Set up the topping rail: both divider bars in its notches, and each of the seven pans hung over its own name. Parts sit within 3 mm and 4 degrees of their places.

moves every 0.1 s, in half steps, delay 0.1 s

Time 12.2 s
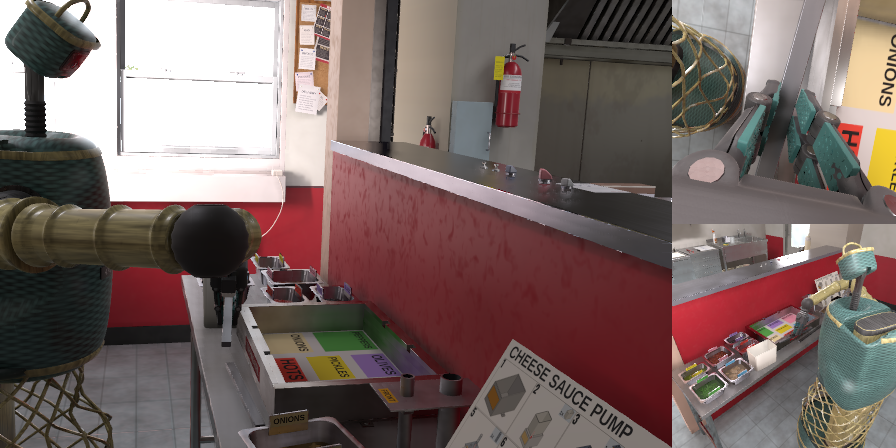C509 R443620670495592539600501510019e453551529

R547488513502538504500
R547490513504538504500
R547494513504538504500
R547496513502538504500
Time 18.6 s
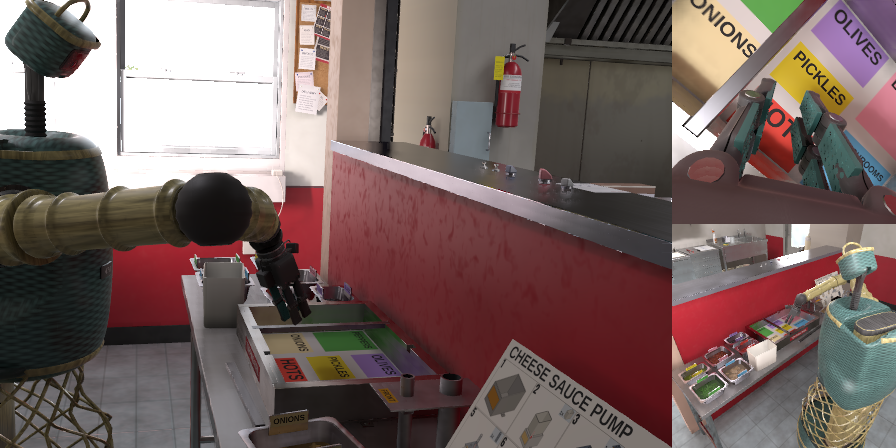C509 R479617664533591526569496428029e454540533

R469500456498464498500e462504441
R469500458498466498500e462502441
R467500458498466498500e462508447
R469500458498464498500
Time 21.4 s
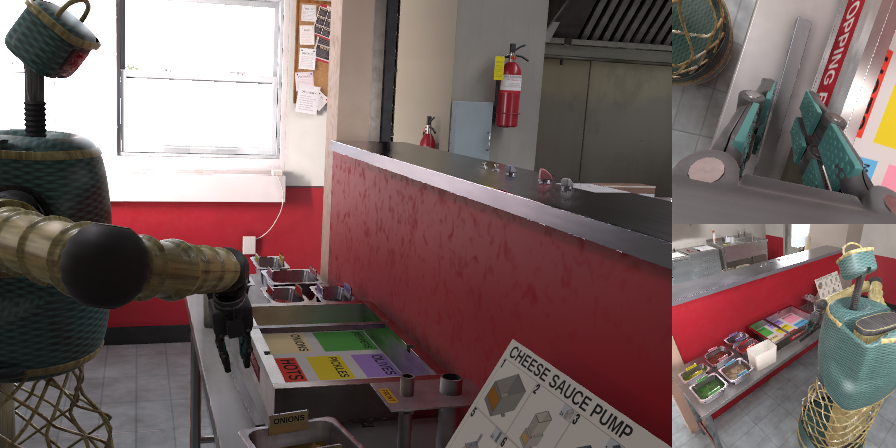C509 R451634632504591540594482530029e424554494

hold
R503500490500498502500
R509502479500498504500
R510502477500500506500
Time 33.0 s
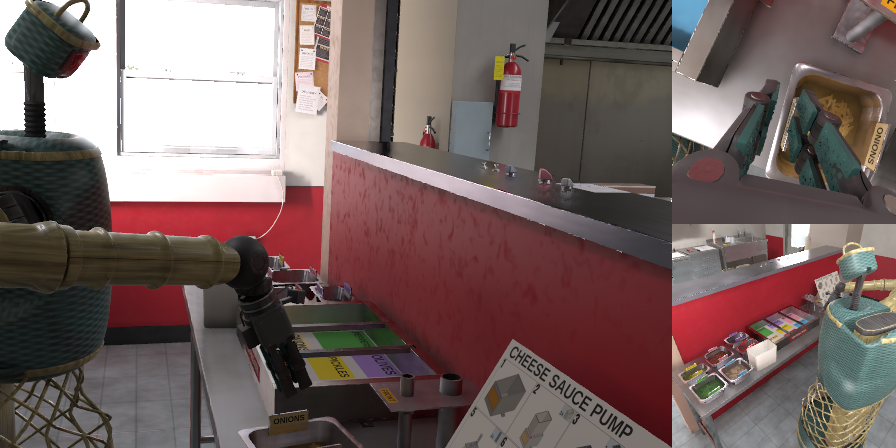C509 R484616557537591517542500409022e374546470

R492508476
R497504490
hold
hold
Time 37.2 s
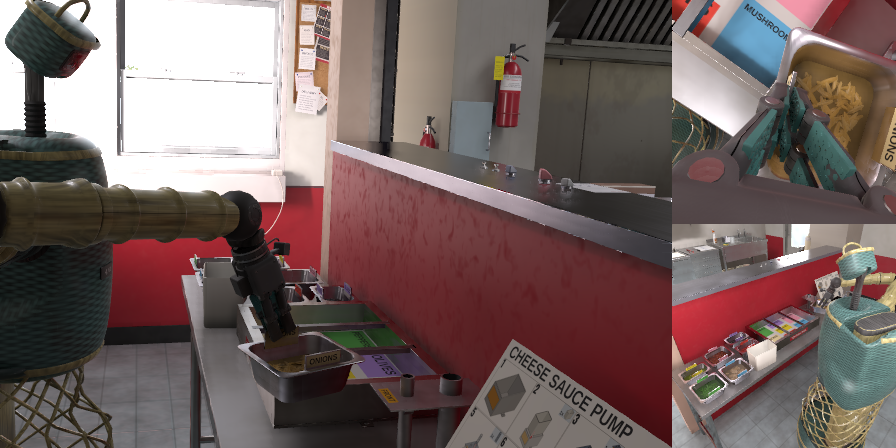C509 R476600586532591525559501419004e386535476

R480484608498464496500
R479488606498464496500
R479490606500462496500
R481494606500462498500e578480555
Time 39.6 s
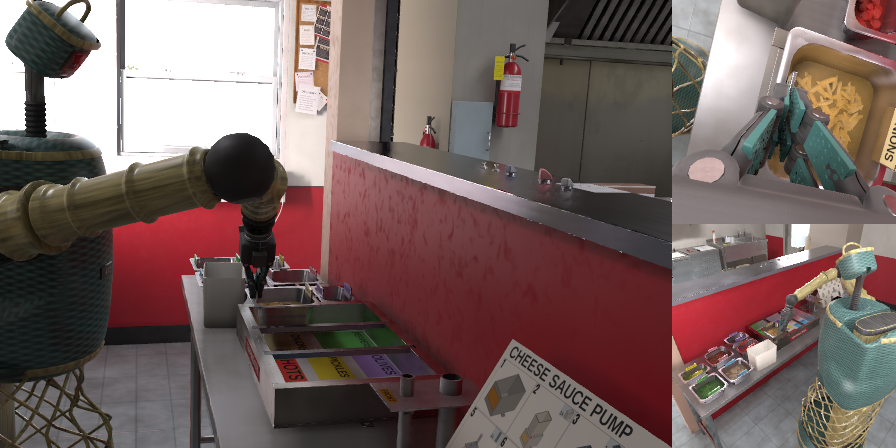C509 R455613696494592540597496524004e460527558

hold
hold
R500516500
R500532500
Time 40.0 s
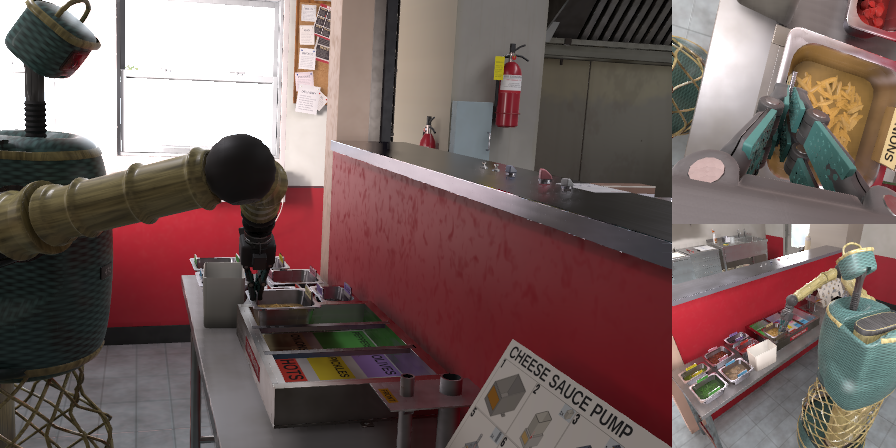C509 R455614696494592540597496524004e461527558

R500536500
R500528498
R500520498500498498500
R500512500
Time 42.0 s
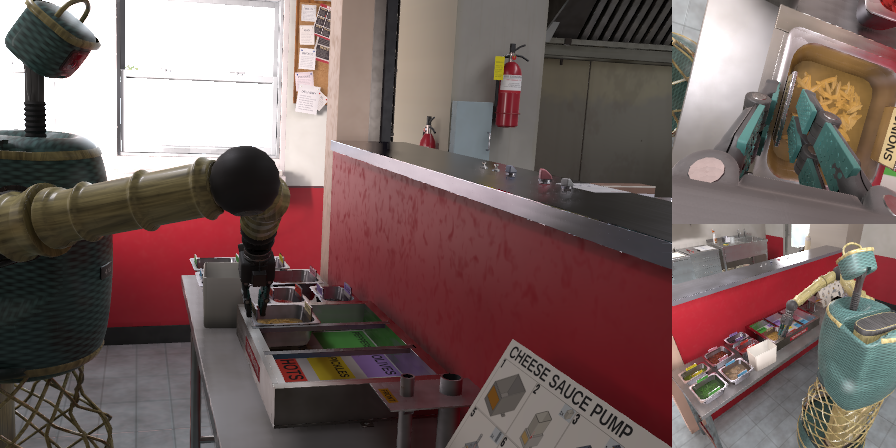C509 R455624696494591540597495524021e462532559

R500466500
R498442500
R498426504
R499424514
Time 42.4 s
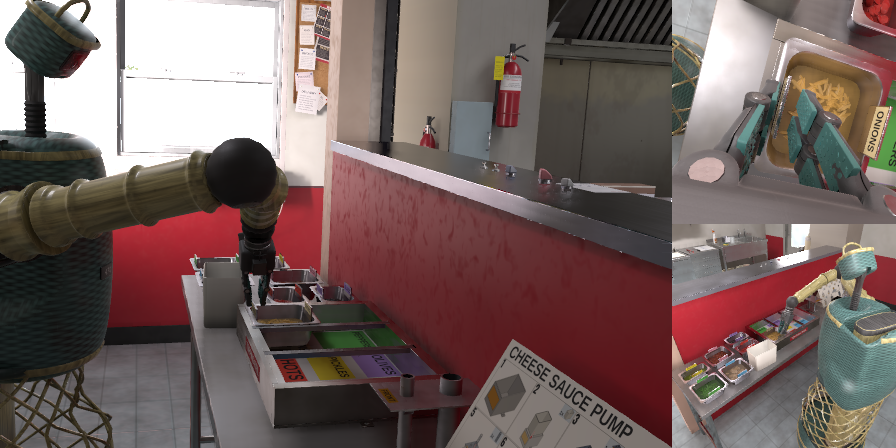C509 R455615696494591540597495524021e461529558

R498436526
R499456538
R499474540
R498486534
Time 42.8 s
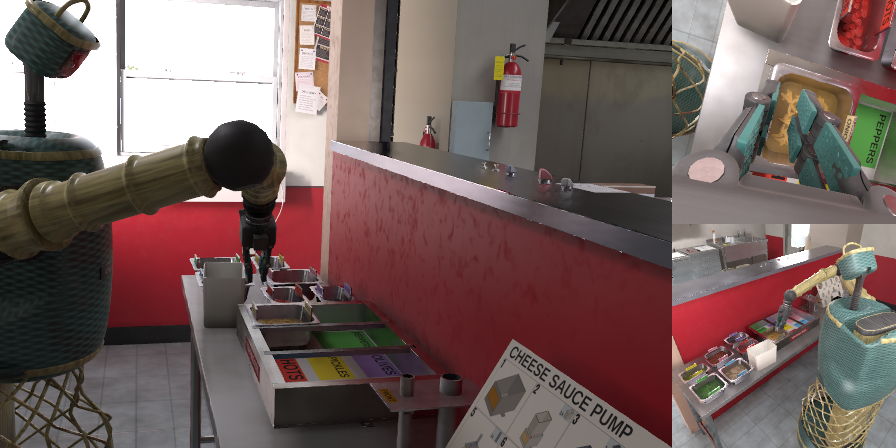C509 R454603702494592540597495525021e460522561

R498494522
R499500510
hold
R500500500
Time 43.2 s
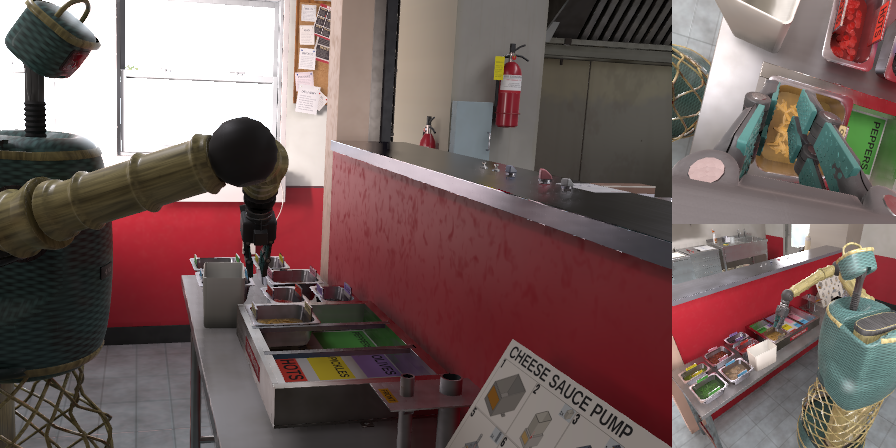C509 R454601706494592540597495524021e461521566

hold
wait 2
B500500503
B500500512
B500500526
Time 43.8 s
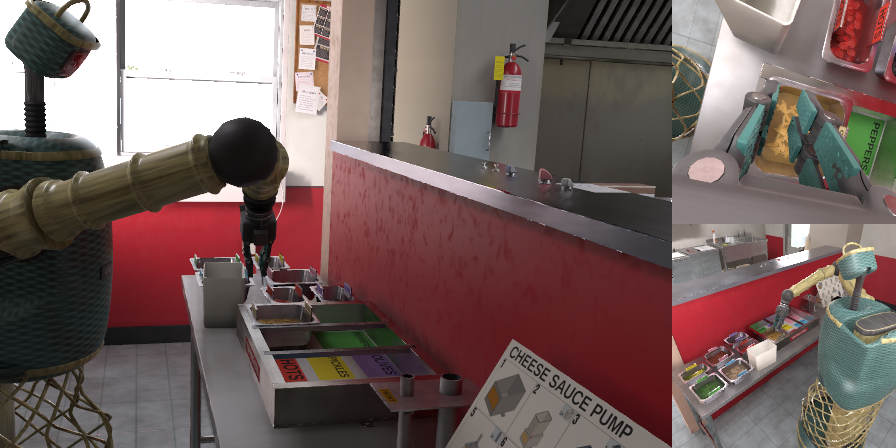C509 R454601706494591540597495525021e461521566

R500500504 B500500539
B500500551
R498500504 B500500561
B500500568
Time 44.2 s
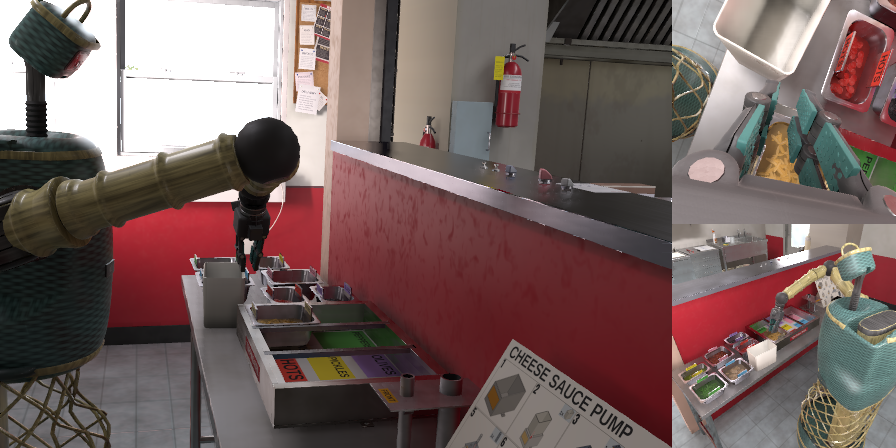C509 R446601722489591539593495537021e469521581

B500500573
B500500575
B500500574
B500500572
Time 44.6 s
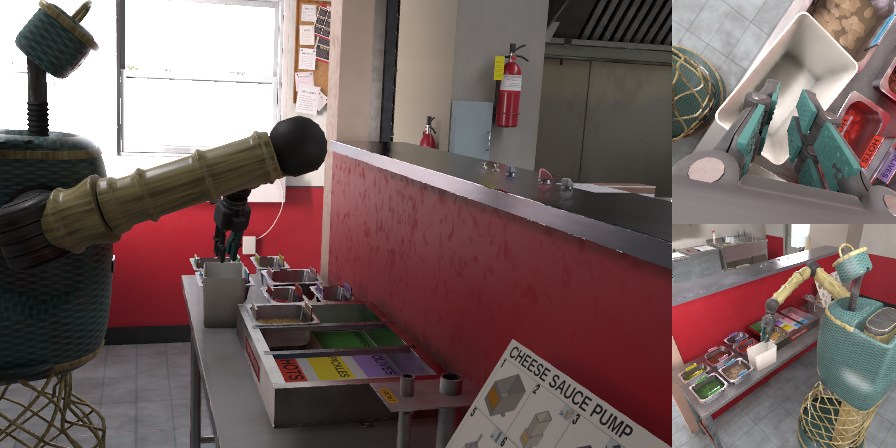C509 R427601746481592535582495556021e481521613

B500500567
B500500558
B500500548
R501500498 B500500536
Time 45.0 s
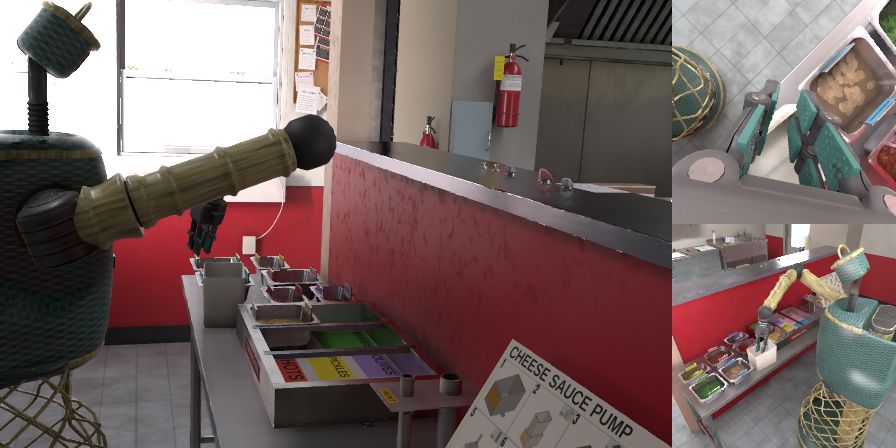C509 R407602763475592531570495571021e486521644

B500500523
R501500498
R502498497
hold
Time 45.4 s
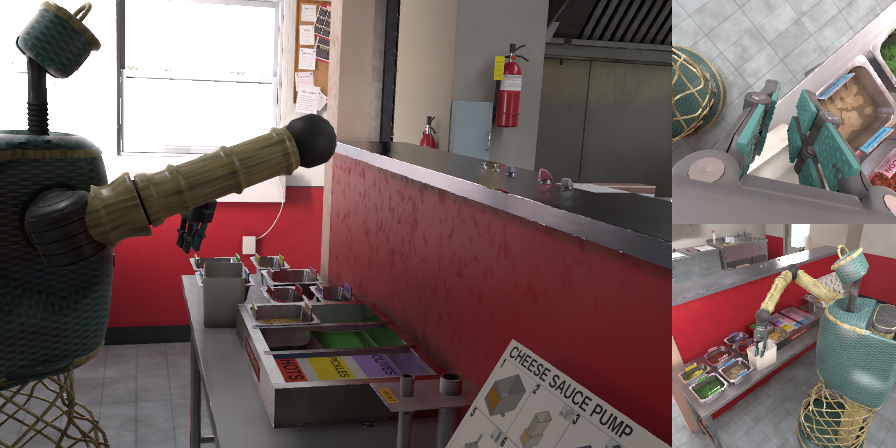C509 R401602767473592530566495575021e486521655

R500500500
hold
hold
hold
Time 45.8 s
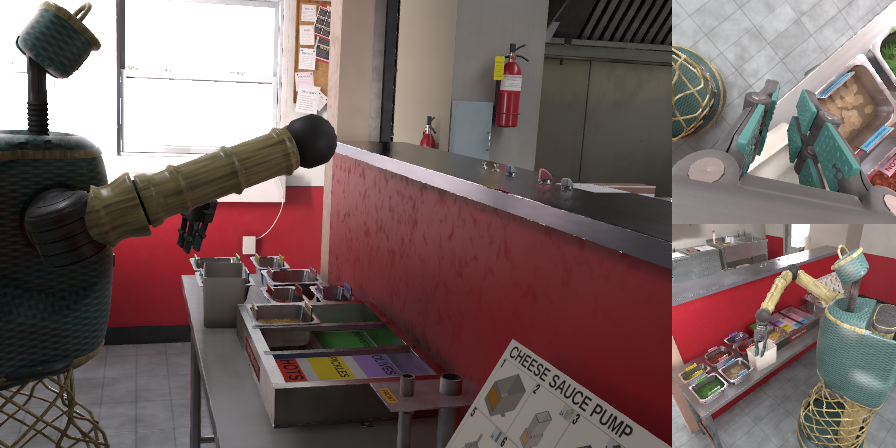C509 R401602767473592530566495575021e486521655

R498502520500502500500
R495504544500506500500
R491508571501512503500
R490508589502520504500
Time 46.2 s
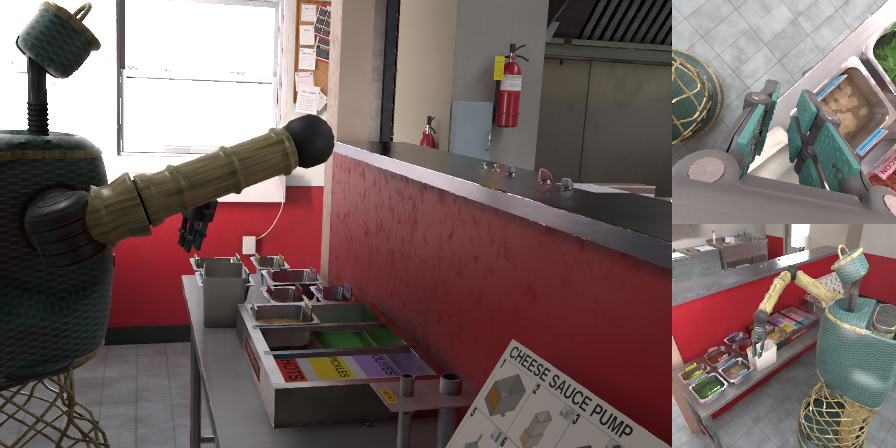C509 R401602773473591531568496573021e485521658

R488510600503524502500
R487510601503526502500
R486508603502528504500
R488508604502528504500
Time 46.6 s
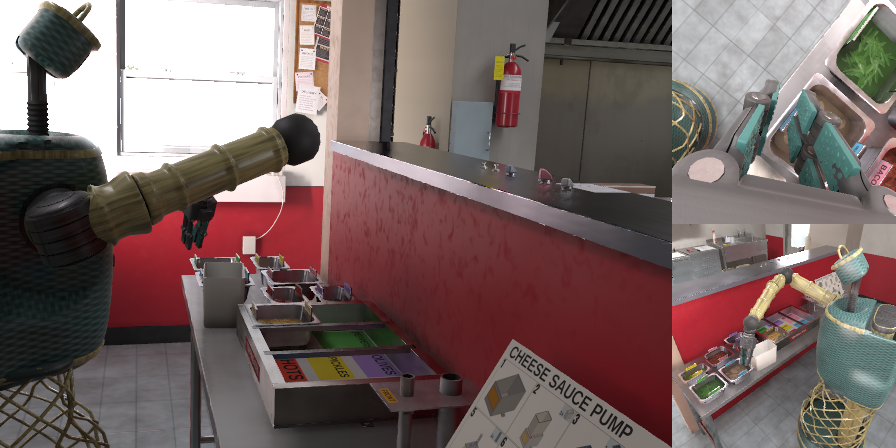C509 R398604794477590536580497560021e477522674

R491510603503526502500
R489512602505526503500
R488512604505528503500
R489514602503526502500
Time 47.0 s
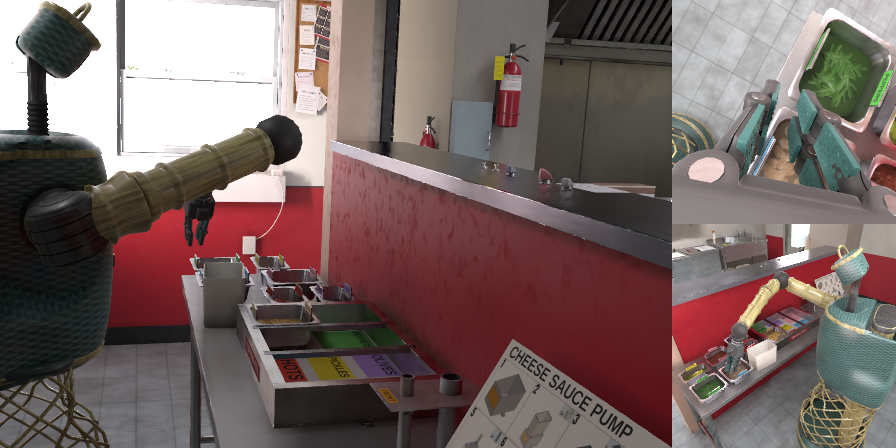C509 R396607816482589541590499543021e466523690

R487520597503524502500
R490528589503520502500
R492532569
R493532552503504499500
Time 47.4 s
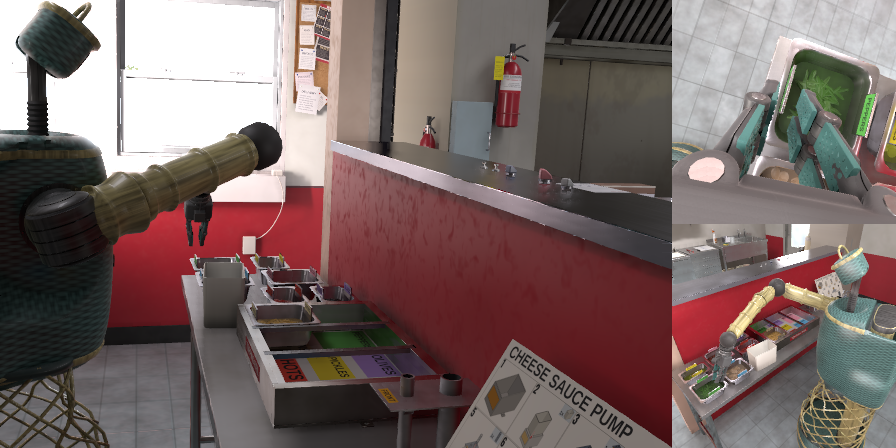C509 R394612836487589544596500528021e454528705

R496528530
R498522515
hold
R500504500
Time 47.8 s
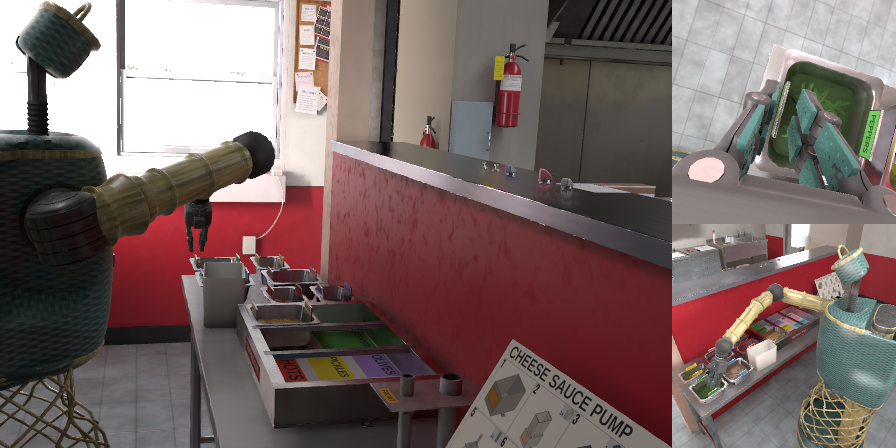C509 R393617842488588545596499528021e449534711

hold
hold
R502516501e499504502
R503534499499500502500e500514504
R500540500
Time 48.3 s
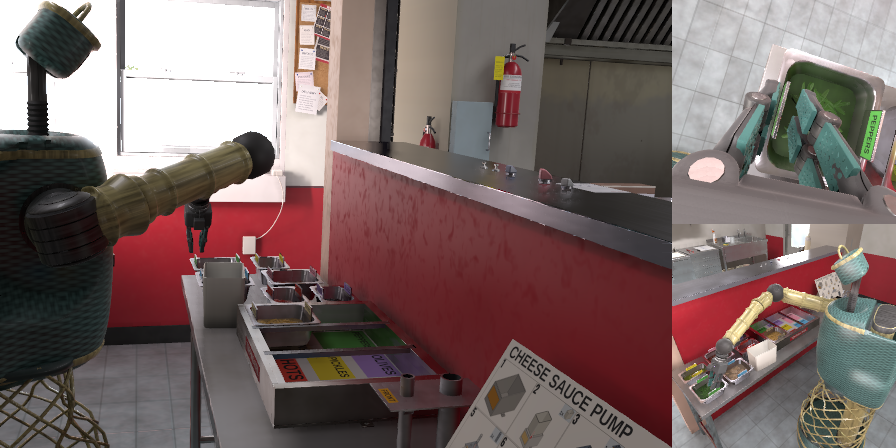C509 R393619842488588545596499528021e449535711

R502536501
R500528500
R498520499
hold
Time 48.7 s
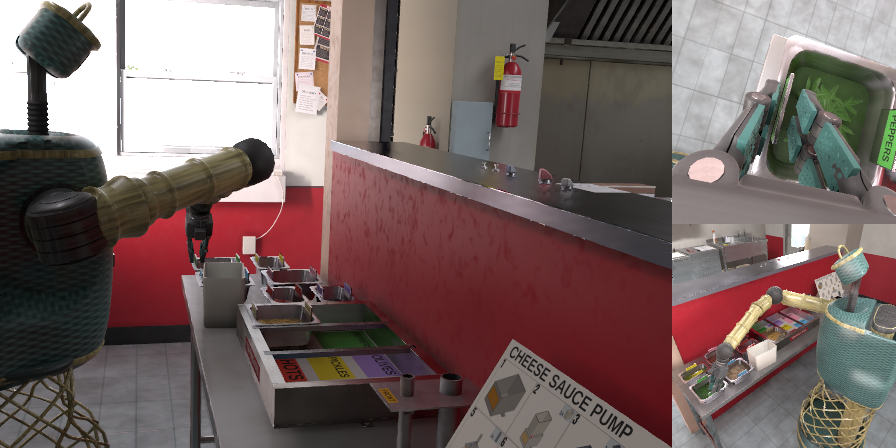C509 R393627842487588545596500528021e449539712

hold
R500498500500500500479
R500500500
hold
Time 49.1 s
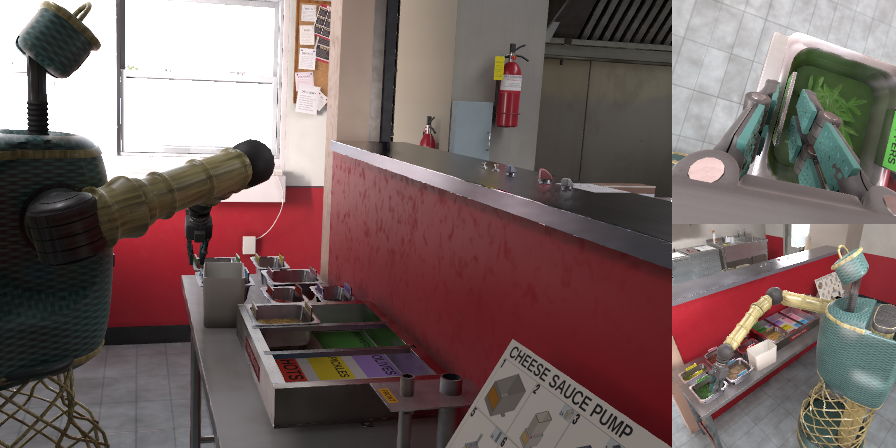C509 R393628842487588545596500528020e449540713

hold
hold
hold
R501478498
R502452497
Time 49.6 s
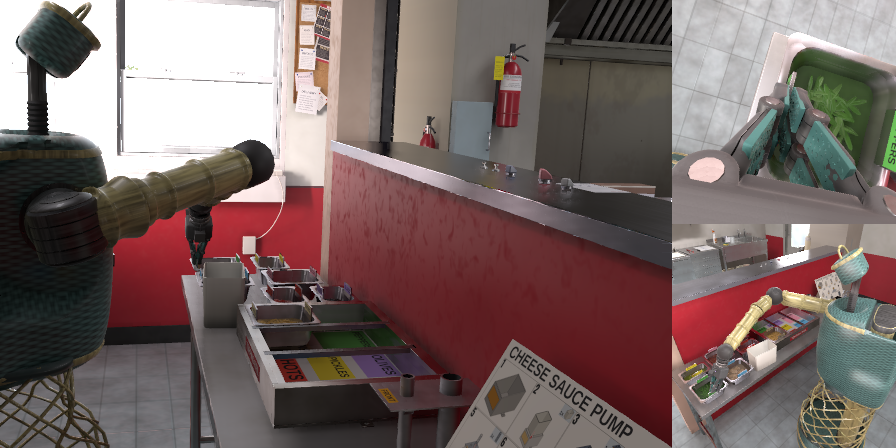C509 R393628842487588545596500528004e449540713

R510422487
R519400476
R530396460
R540406447502500497500
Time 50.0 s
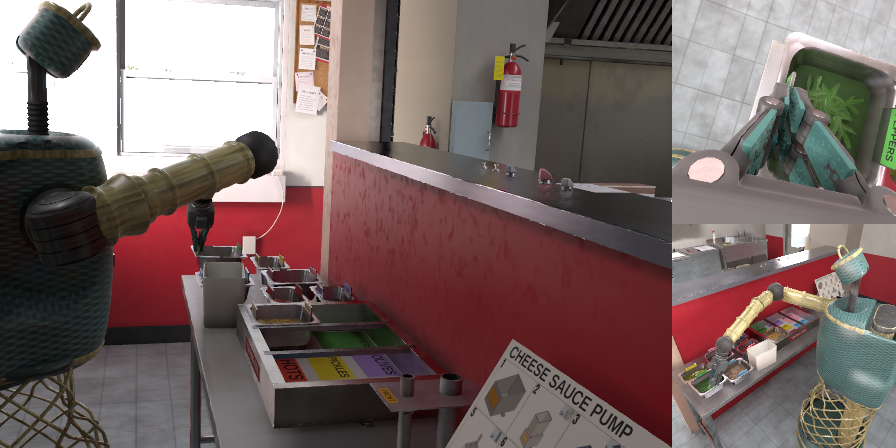C509 R395614840486588545596501527004e452532708

R549420436
R554430427e547442423
R559444419501502498500
R564454415
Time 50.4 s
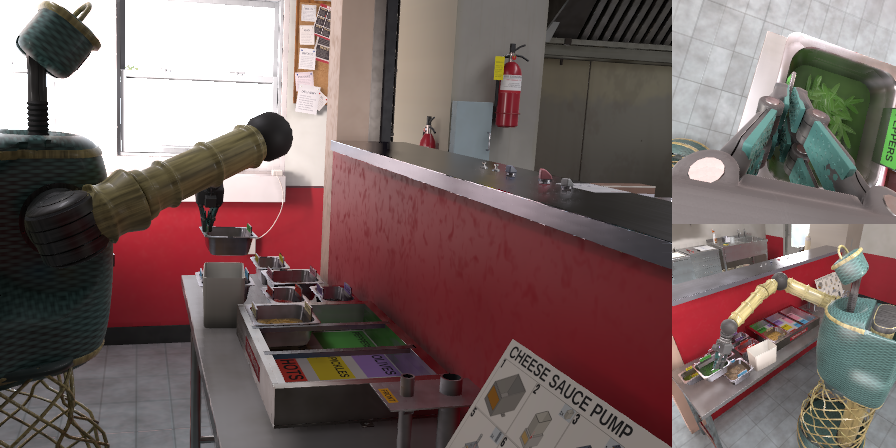C509 R405597827487588545596500527004e462520694

R566464411
R568470412
R569478410500500496500
R568484408
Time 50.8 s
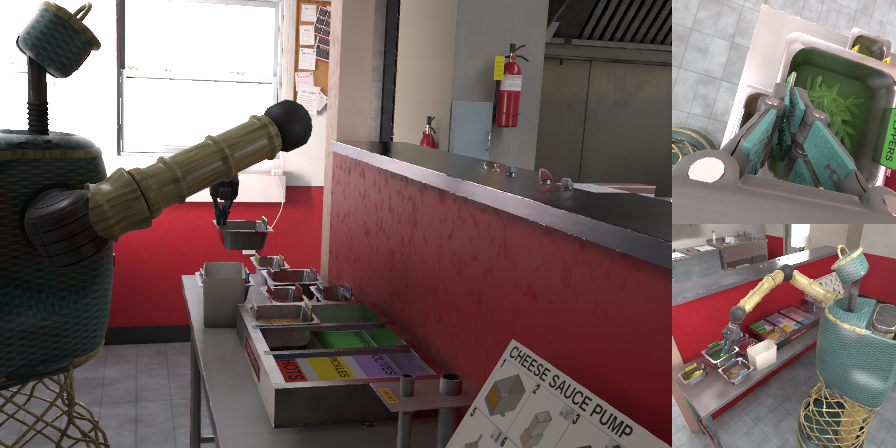C509 R419589808488588546597500526004e473514674

R568488408
R568490408
R570494409
R568496408501502498500
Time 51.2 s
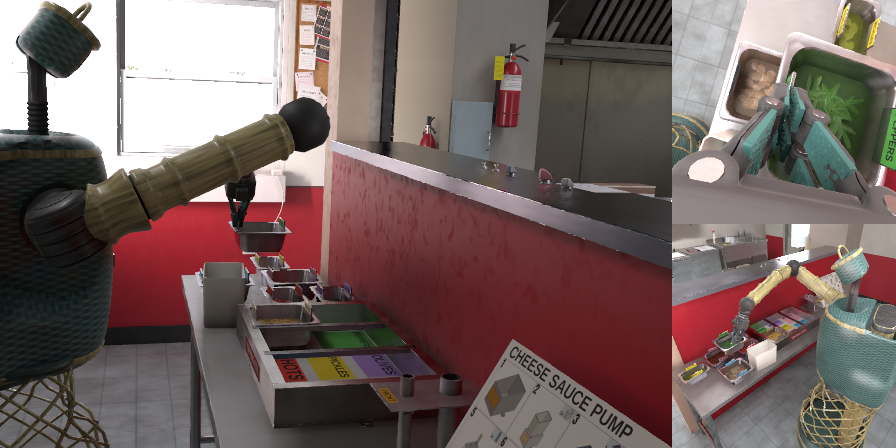C509 R433586789489588546597499526004e483512653

R568496408
R568496408500500496500
R568498408500500496500
R568500408
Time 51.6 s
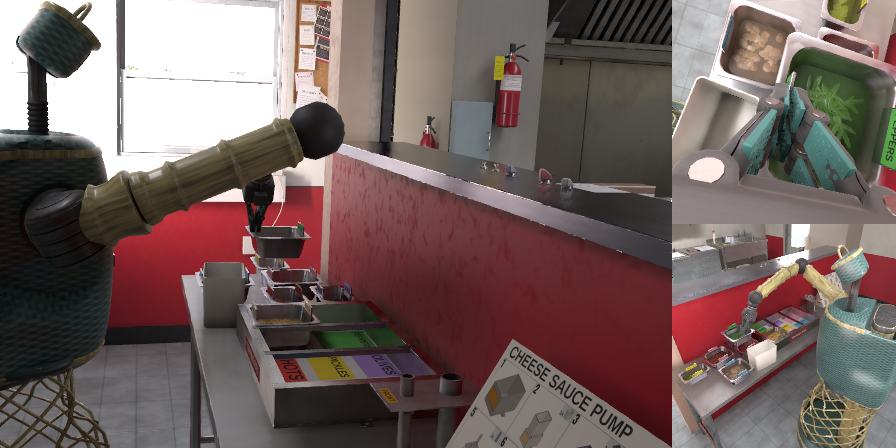C509 R448586769489588546597499525004e490514630

R568498408
R568498408
R568498408500502496500
R568498408
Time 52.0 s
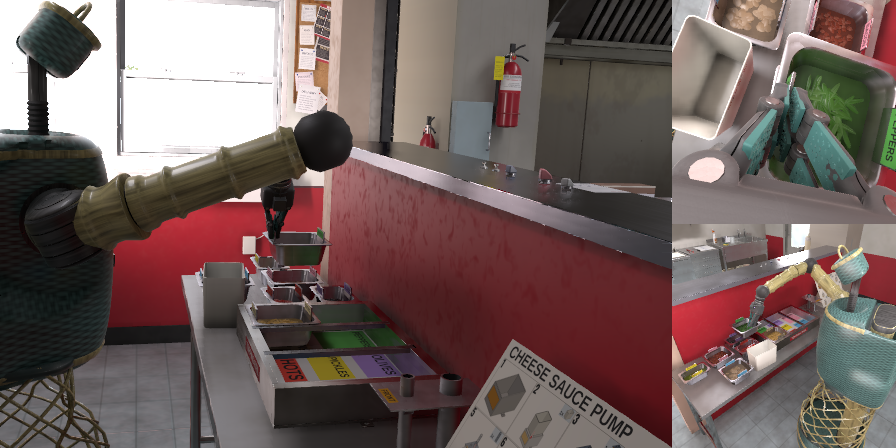C509 R462586750490588546597498525004e493518607

R568498408
R567500409
R568502408
R567508409
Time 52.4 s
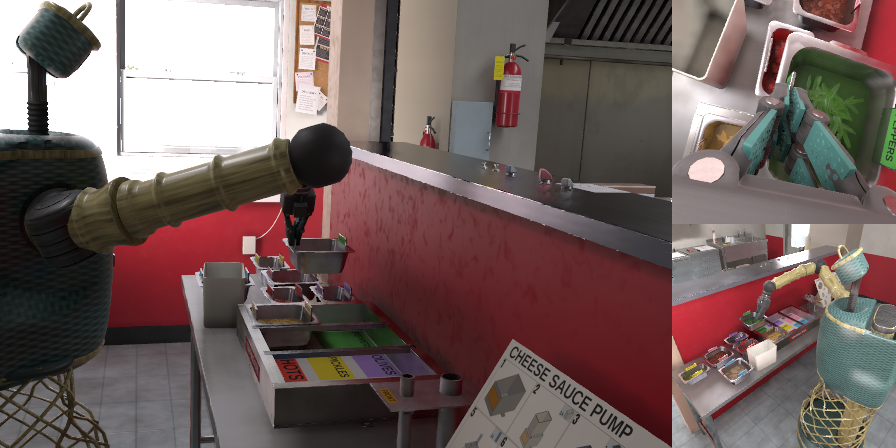C509 R477586730491588546597497524004e492523584

R561526415
R556546424
R544570440
R532582456
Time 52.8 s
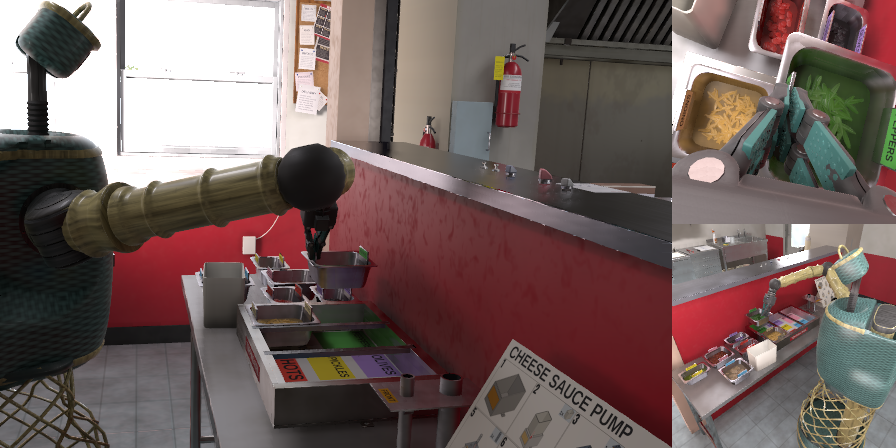C509 R490592712491588547597497524004e489531566

R517580475500502496500e500540479
R507566488
R500546496
R498528499
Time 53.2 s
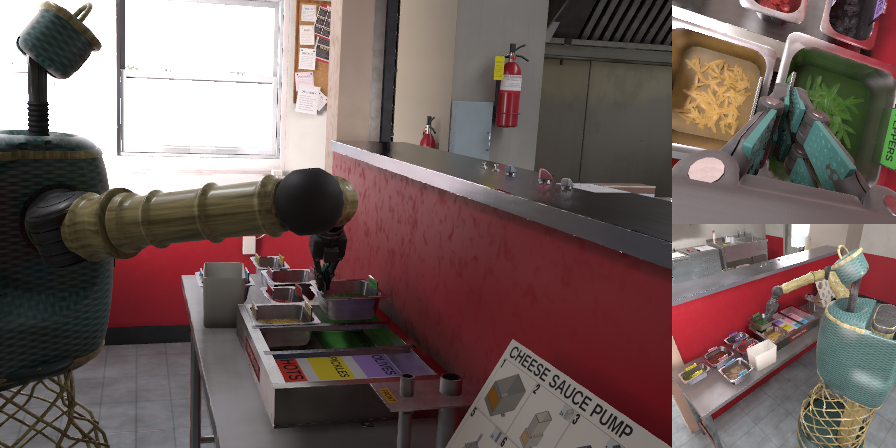C509 R495610706492588547597496524004e489540560

R498514499
hold
R500494500501500498500
R499494502
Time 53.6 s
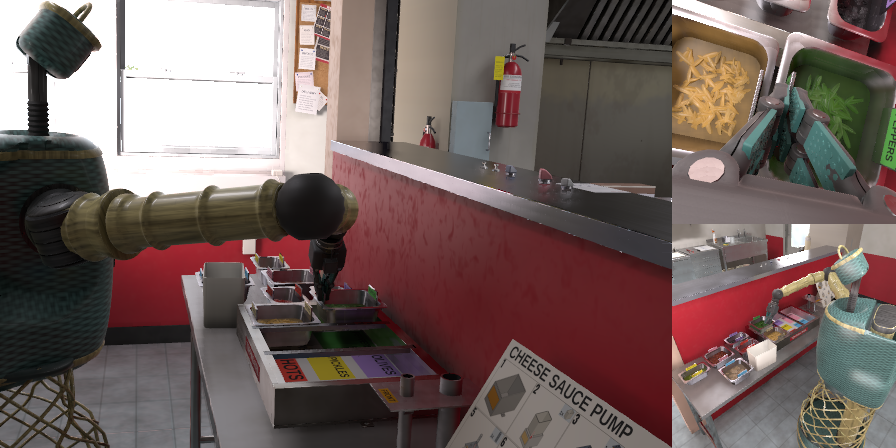C509 R495614705492588547597496523004e489542561

R499498502
R499514502
R497528501
R497530501
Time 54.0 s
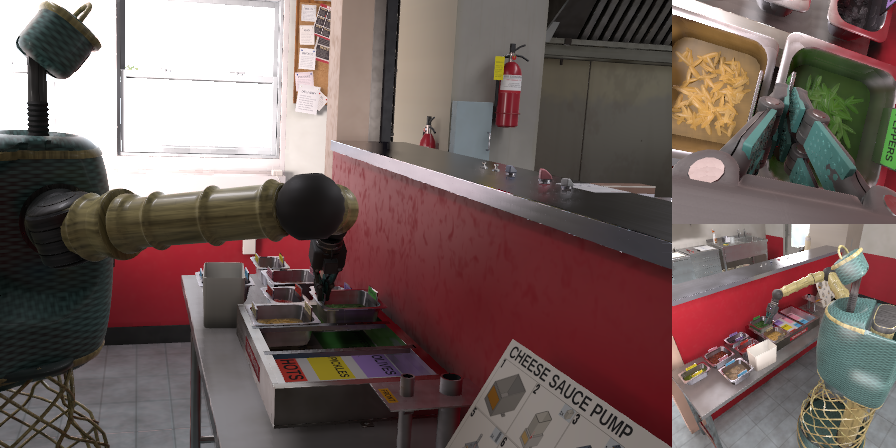C509 R495615706492588547597496524004e490542561

R497524501
R499518502
R499510502
R500504500
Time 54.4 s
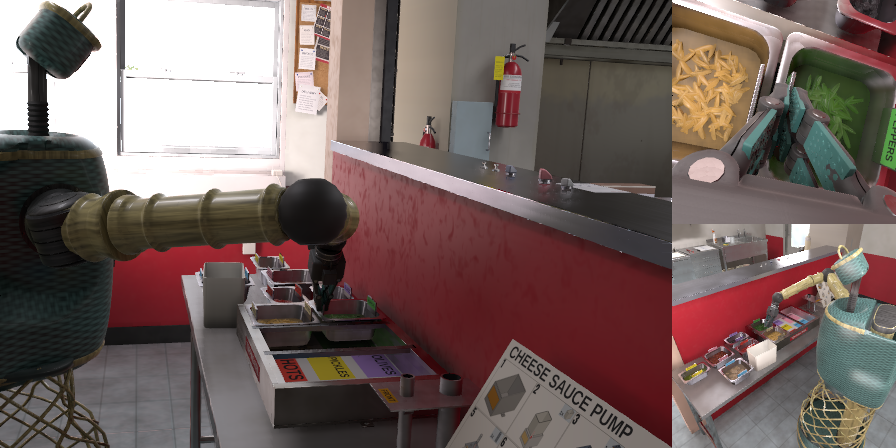C509 R495622706492588547597497524004e490544562

R500504500501500498511
hold
R497500501
hold
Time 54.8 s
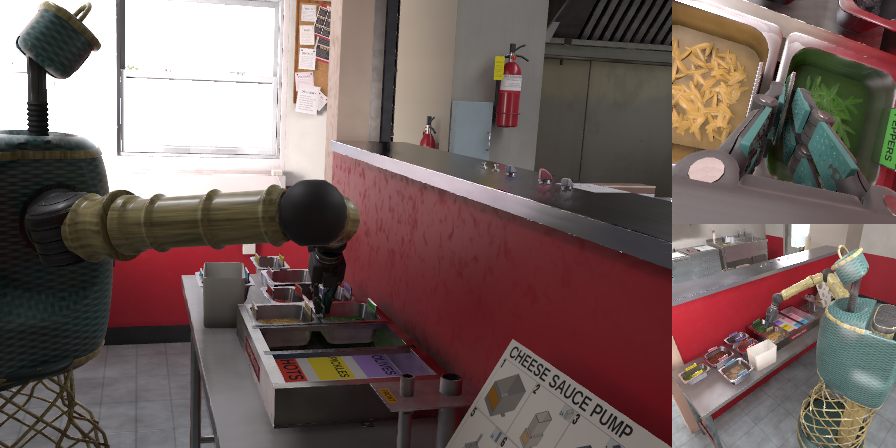C509 R495623706492588547597496524018e491545562

hold
hold
R499478502
R499454506
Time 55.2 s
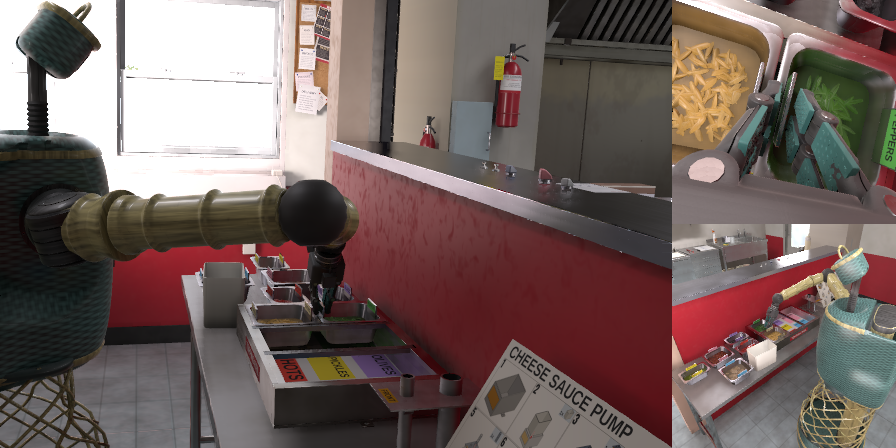C509 R495623706492588547597496523017e491545562

R500444523
R499450546497500501504
R498468575496498502500
R498486598497498501500e529486601
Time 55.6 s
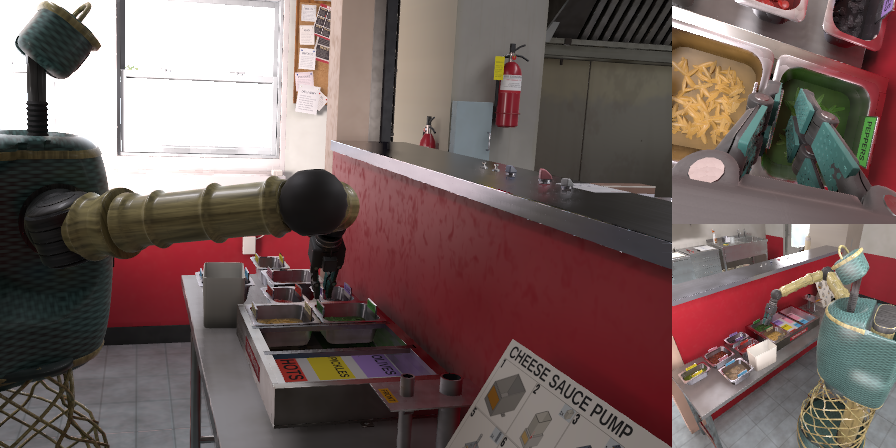C509 R495613711492588547597496523021e491540566

R496498609497500501500
R497500612497500501500
R497500612497500501500
R498502610497500501500
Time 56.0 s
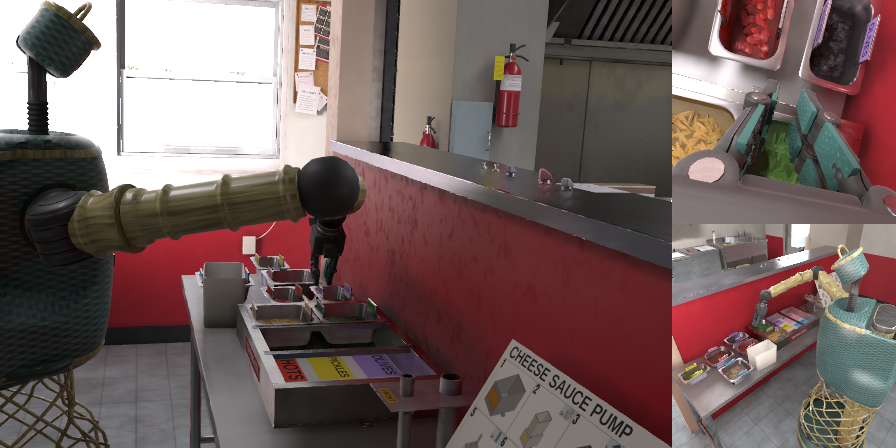C509 R494611733491589544597498525021e497536590

R498506606497500501500
R499512601498500499500
R498518587498500499500
R498520566
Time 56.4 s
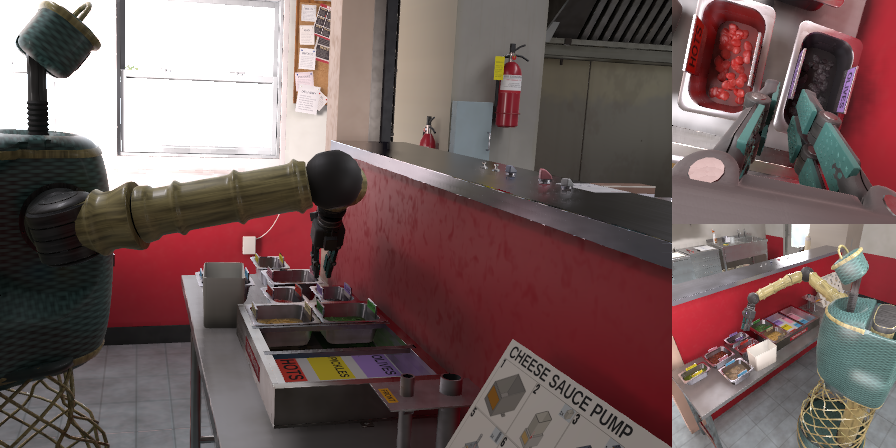C509 R494612756490590541597500525021e499536614

R499522541
R501520519
R501514505
hold
